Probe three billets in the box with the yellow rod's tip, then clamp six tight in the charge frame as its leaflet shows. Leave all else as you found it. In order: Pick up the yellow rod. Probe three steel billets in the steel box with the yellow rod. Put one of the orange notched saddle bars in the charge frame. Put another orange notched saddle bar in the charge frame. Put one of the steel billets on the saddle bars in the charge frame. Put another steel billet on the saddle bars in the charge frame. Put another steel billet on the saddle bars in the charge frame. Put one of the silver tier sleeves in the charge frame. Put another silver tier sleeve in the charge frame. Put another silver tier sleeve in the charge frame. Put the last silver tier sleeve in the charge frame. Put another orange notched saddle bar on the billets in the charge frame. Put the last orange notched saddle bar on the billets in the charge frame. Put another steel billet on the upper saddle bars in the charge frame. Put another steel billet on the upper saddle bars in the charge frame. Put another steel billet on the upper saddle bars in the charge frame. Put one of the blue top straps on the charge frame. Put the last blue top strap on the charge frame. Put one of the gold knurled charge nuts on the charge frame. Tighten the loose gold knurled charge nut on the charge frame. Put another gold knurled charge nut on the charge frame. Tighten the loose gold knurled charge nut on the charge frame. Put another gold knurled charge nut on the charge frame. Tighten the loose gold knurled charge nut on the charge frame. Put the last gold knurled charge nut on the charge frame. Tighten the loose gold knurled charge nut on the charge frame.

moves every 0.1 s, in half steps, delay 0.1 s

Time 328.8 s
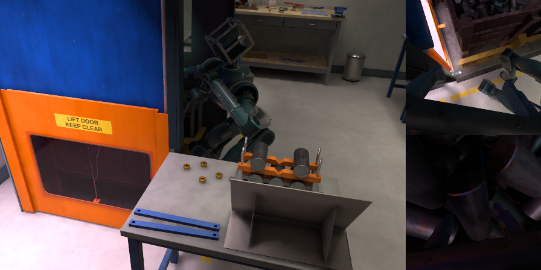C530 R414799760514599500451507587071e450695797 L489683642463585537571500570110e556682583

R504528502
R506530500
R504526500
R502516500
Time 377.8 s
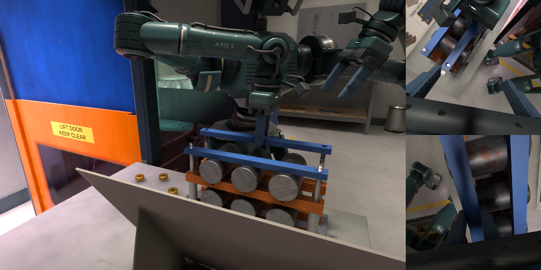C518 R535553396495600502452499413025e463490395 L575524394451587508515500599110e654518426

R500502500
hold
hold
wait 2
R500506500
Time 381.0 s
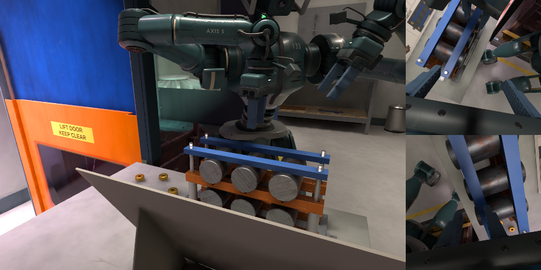C518 R532544404495600503437500422038e460486420 L570524396453587516532500595110e653518412

B495536428
B495537426
B495538425
B496537427
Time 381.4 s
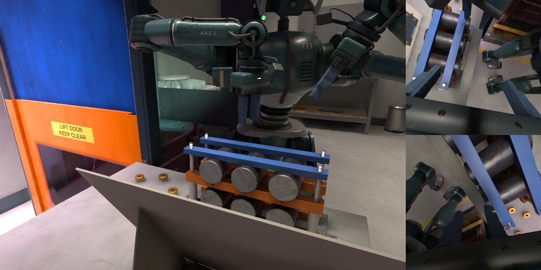C518 R529544413496600504424500435038e462486439 L565524398457587525549500587110e651518400

B496536428
B496533433
B496531439
B496527446
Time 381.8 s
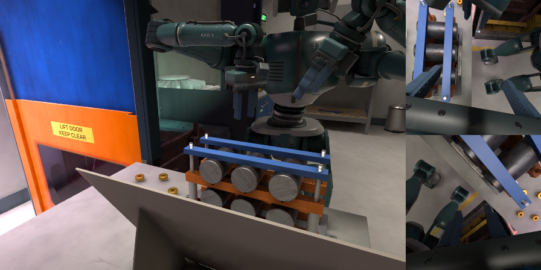C518 R529543424497600505412499453038e468486463 L561524401463587533567500575110e644518385

B496522455
B497517464
B498512475
B499507486
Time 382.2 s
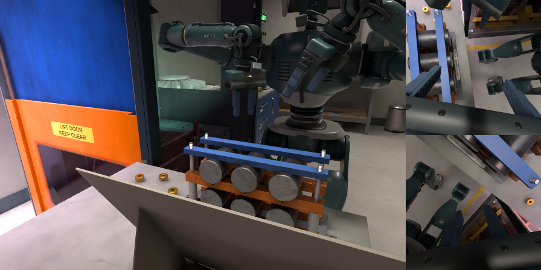C518 R530543432498600505406499466038e476486480 L558524405468587538577500564110e638518376

hold
hold
hold
hold
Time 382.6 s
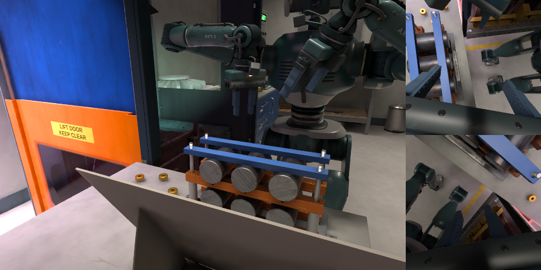C518 R530544432498600505405499468038e476486481 L558524405469587539578500563110e638518375

hold
R458492490498524500506
R417486479498548500500
R390486473498562500500
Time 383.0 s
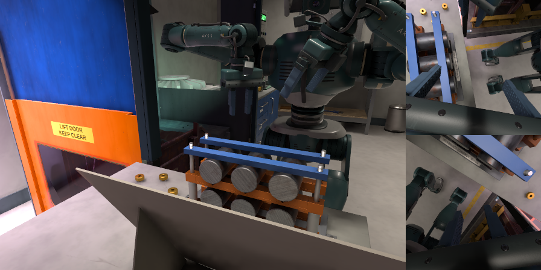C518 R521542430498600504401499484044e474487486 L558524405469587539578500563110e638518375

R386492472498564500500
R382502471496566501500
R380516472497568503500e492510527
R392546473497562503500
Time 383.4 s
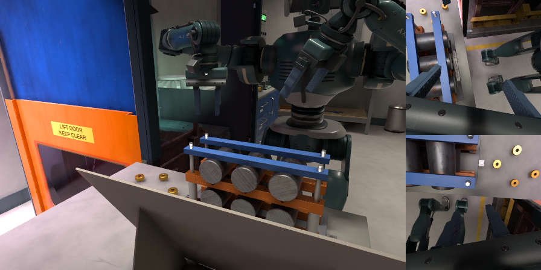C518 R497542424501600503405500532044e472490493 L558524405469587539578500563110e638518375

R407574475497554503500
R428604483498540500500
R446618489498530500500
R461626491499522502500e497540488
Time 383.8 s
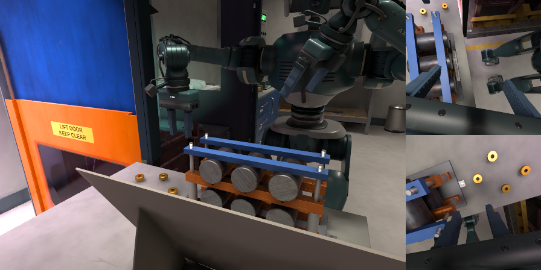C518 R481562420501600501420500561044e470498493 L558524405469587539578500563110e638518375

R469622491499518502500
R478604493498514500500
R484580496498510500500
R493542498
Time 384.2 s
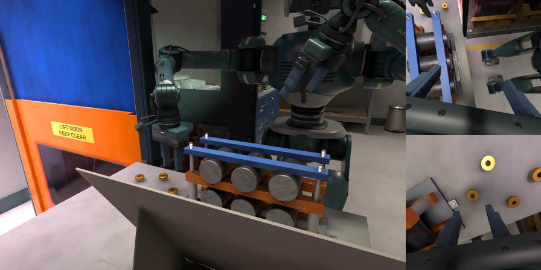C518 R475583418501600501428500569044e470506490 L558524405469587539578500563110e638518375

R498516499
hold
hold
R499528496
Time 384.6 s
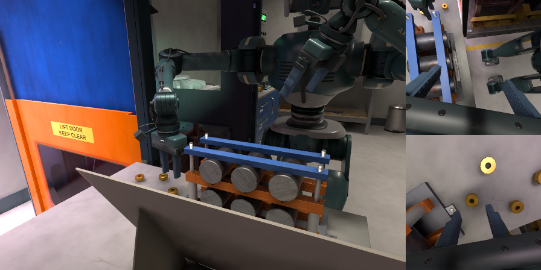C518 R475585418500600500428500570044e470507489 L558524405469587539578500563110e638518375

R498558492
R499570494e507524478
R500562498
R500546500
